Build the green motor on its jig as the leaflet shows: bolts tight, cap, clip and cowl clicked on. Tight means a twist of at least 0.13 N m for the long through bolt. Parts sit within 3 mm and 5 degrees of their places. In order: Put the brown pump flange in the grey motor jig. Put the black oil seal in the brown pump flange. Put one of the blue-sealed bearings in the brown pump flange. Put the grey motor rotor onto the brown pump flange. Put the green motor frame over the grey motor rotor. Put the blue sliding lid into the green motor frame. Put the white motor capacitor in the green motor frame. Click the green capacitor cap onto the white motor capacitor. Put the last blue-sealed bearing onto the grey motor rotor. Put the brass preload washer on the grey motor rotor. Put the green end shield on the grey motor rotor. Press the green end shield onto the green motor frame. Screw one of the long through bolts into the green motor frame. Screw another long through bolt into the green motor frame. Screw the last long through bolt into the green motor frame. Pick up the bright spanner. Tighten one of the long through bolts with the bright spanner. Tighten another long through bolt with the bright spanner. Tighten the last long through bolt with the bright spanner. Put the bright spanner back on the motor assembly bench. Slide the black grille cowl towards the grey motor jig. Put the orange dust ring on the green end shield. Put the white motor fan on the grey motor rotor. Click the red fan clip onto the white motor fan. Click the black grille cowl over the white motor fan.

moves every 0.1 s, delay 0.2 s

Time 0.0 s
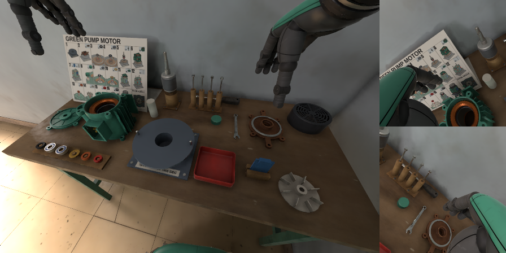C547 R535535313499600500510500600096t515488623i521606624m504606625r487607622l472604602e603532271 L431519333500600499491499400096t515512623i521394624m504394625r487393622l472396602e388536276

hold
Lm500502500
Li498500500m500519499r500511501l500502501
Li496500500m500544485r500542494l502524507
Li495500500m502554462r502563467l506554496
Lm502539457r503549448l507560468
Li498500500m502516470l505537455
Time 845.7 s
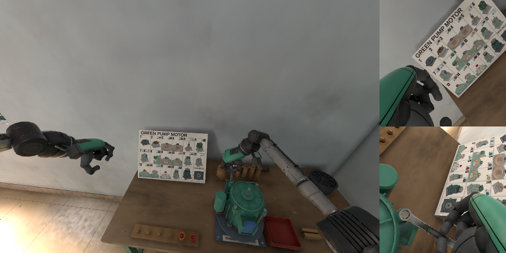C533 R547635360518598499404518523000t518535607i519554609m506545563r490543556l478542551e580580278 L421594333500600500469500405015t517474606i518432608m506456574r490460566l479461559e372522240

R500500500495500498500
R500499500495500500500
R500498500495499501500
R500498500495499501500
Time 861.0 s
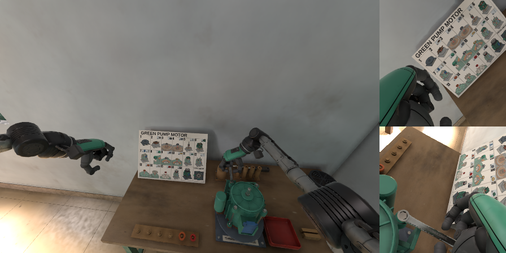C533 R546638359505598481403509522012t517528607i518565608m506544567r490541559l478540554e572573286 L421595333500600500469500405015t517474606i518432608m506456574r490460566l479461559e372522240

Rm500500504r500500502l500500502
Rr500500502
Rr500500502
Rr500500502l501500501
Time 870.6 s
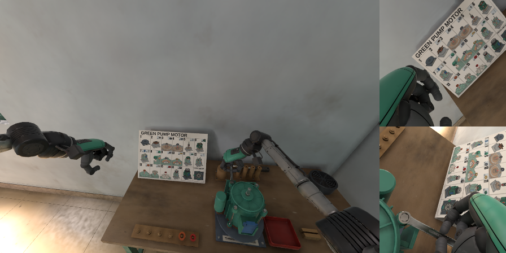C533 R546636359512599496404512527000t518535606i519555608m506545563r490544556l479541566e580581277 L421595333500600500469500405015t517474606i518432608m506456574r490460566l479461559e372522240

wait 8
R500500500
hold
hold
hold
hold
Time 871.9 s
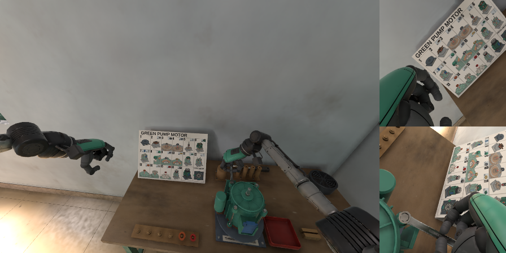C533 R546636359512599496404512527000t518535606i519555608m506545563r490544556l479541566e580581277 L421595333500600500469500405015t517474606i518432608m506456574r490460566l479461559e372522240

hold
hold
Rl501499500
Rl500500502
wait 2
Rl500501502
hold
Rl500501502
Rl500501502
Ri500498499
Rl500501502
Rl500501502
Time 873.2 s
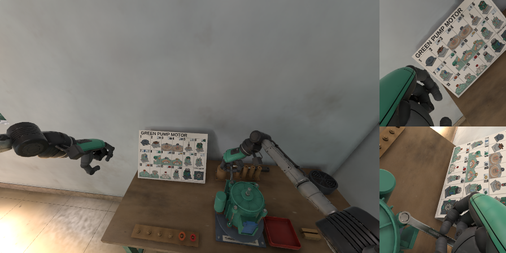C533 R546636359512599496404512527000t518535606i519555608m506545563r490543555l478542570e580581277 L421595333500600500469500405015t517474606i518432608m506456574r490460566l479461559e372522240

Rl500501502
hold
Rl501499500
Rl500501502
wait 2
Rl500501502
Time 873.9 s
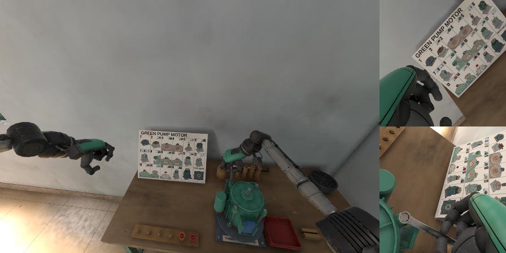C533 R546636359512599496404512527000t518535606i519555608m506545563r490543555l477543573e580581277 L421595333500600500469500405015t517474606i518432608m506456574r490460566l479461559e372522240

Rl500501502
Rl500501502
Rl500501502
Rl500501502
Rl500501502
Rl500502502
hold
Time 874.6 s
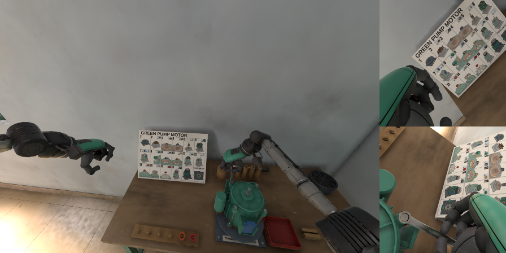C533 R546636359512599496404512527000t518535606i519555608m506545563r490543555l476545578e580581277 L421595333500600500469500405015t517474606i518432608m506456574r490460566l479461559e372522240

hold
Rl501499500
Rl501502502
hold
Rl501502502
Rl500502502
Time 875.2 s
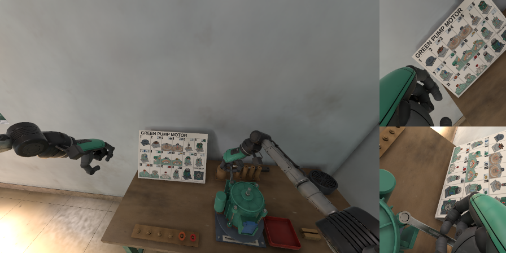C533 R546636359512599496404512527000t518535606i519555608m506545563r490544556l476546580e580581277 L421595333500600500469500405015t517474606i518432608m506456574r490460566l479461559e372522240

hold
Rl500502502
Rl500502502
hold
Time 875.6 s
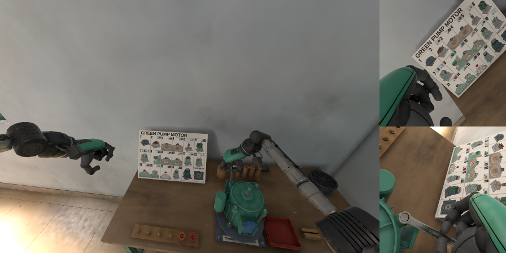C533 R546636359512599496404512527000t518535606i519555608m506545563r490543555l476549583e580581277 L421595333500600500469500405015t517474606i518432608m506456574r490460566l479461559e372522240

Rl500502502
Rl500502502
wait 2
Rr499499502l500502502
hold
Rl500502502
Rr499500502l500502502
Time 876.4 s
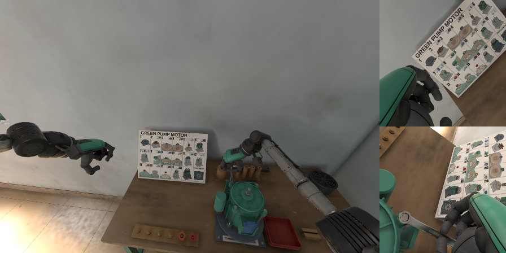C533 R546636359512599496404512527000t518535606i519555608m506545563r490543556l475552586e580581277 L421595333500600500469500405015t517474606i518432608m506456574r490460566l479461559e372522240

Rl500502501
Rr499500502l500502501
Rr499500502l500502501
Rl500502501
Rr500500502l500502501
Rr500500502l500503501
Rr500500502
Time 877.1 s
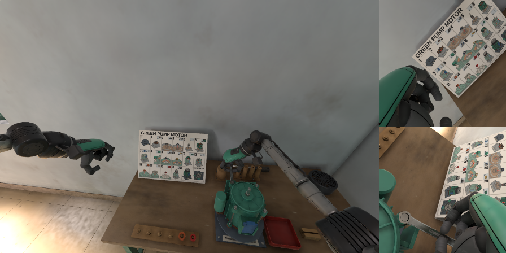C533 R546636359512599496404512527000t518535606i519555608m506545563r487543561l475557590e580581277 L421595333500600500469500405015t517474606i518432608m506456574r490460566l479461559e372522240

hold
hold
Rr501500502l500503501
hold
Rr501500502
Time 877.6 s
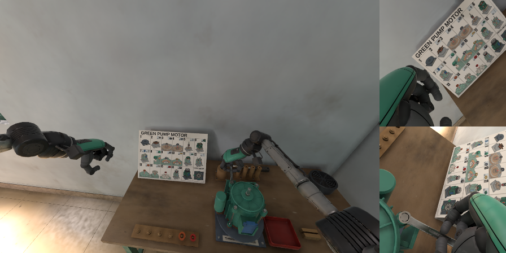C533 R546636359512599496404512527000t518535606i519555608m506545563r487543563l475560590e580581277 L421595333500600500469500405015t517474606i518432608m506456574r490460566l479461559e372522240

Rr500500502l500503501
hold
Rr499500502l500503501
Rr499500502l500503501
Rr500500502
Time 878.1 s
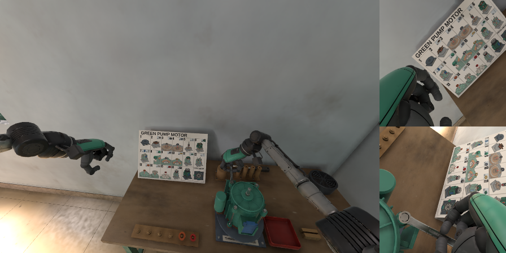C533 R546636359512599496404512527000t518535606i519555608m506545563r488542566l475564592e580581277 L421595333500600500469500405015t517474606i518432608m506456574r490460566l479461559e372522240

Rr500500502l500503501
Rr500500502l500503501
hold
hold
Rr501499500l499503501
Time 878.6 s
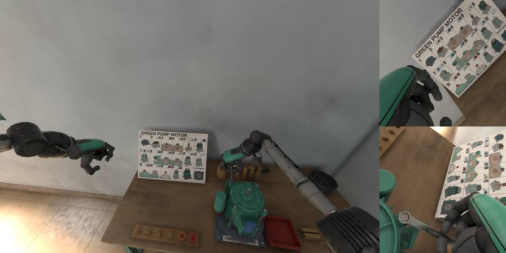C533 R546636359512599496404512527000t518535606i519555608m506545563r488542569l475569594e580581277 L421595333500600500469500405015t517474606i518432608m506456574r490460566l479461559e372522240

Rr501500502
Rl499503501
Rr500500502l500503500
Rr499501502l500503500
Rr500501502l500503500
Rr500501502l499503500
Rr500501502l499503500
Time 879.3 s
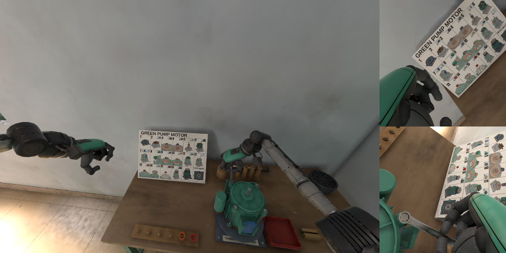C533 R546636359512599496404512527000t518535606i519555608m506545563r488542572l474574595e580581277 L421595333500600500469500405015t517474606i518432608m506456574r490460566l479461559e372522240

Rr500501502l499503500
Rr500501502l500503500
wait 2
Rr501498500l500501501
Rr500501502
Rr500501502
Rr500501502l500501500
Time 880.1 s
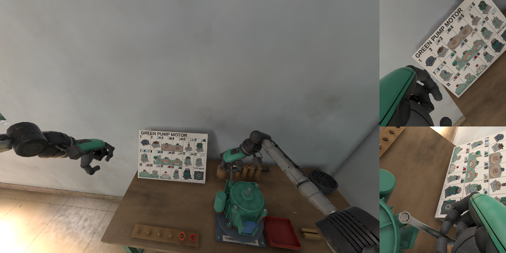C533 R546636359512599496404512527000t518535606i519555608m506545563r489543576l473581596e580581277 L421595333500600500469500405015t517474606i518432608m506456574r490460566l479461559e372522240

Rr500501502
Rr500501502
Rr500501502
Rr500501502l500501501
Rr500501502
Rr500501502
hold
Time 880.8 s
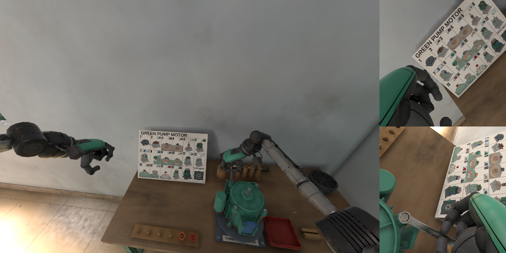C533 R546636359512599496404512527000t518535606i519555608m506545563r488546581l473583596e580581277 L421595333500600500469500405015t517474606i518432608m506456574r490460566l479461559e372522240

hold
Rr500498500l500501500
Rr500501502
hold
Rr500501502l500501500
Rr500501502
Rr500502502
Rr500502502
Rr500502502
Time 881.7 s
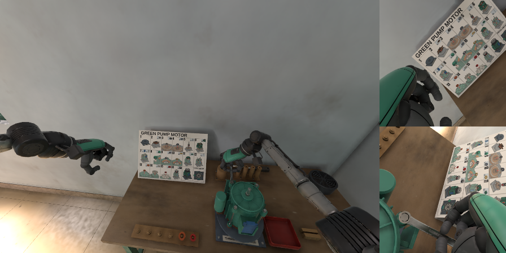C533 R546636359512599496404512527000t518535606i519555608m506545563r489548585l472584597e580581277 L421595333500600500469500405015t517474606i518432608m506456574r490460566l479461559e372522240

Rr500502502
hold
hold
Rr500498500l499499501
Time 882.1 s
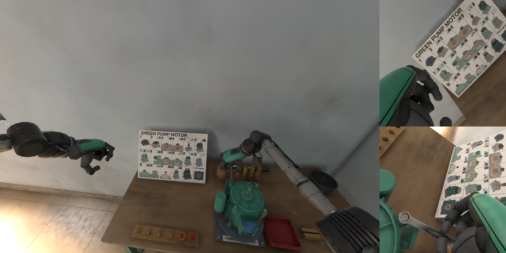C533 R546636359512599496404512527000t518535606i519555608m506545563r488549587l471585597e580581277 L421595333500600500469500405015t517474606i518432608m506456574r490460566l479461559e372522240

hold
Rr500498500l499499501
Rr500498500l499499501
Rl499499501
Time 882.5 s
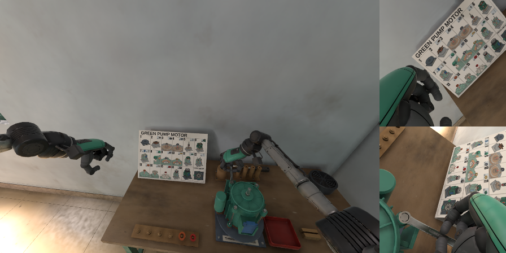C533 R546636359512599496404512527000t518535606i519555608m506545563r488549588l471584597e580581277 L421595333500600500469500405015t517474606i518432608m506456574r490460566l479461559e372522240

Rr500498500l499499501
Rr500498500l499499501
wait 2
Rr500498500l499498501
hold
Rr500498500
Rr500498500l499498501
